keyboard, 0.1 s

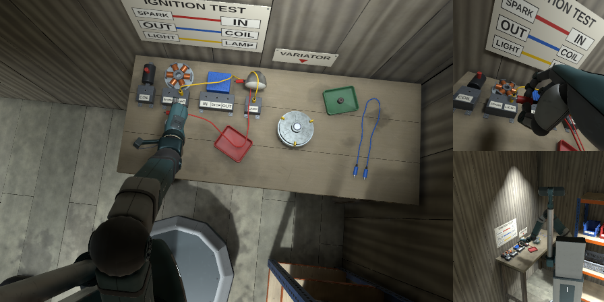R -173 1081 311, -21 91 36, 42 -25 87, 0, tips 17 35 106, 23 55 107, 6 44 63. Base. Camera 1222, -1 98 17, 100 1 0

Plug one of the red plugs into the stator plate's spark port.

> a1 r7 w7 i1 q3 l5 x1
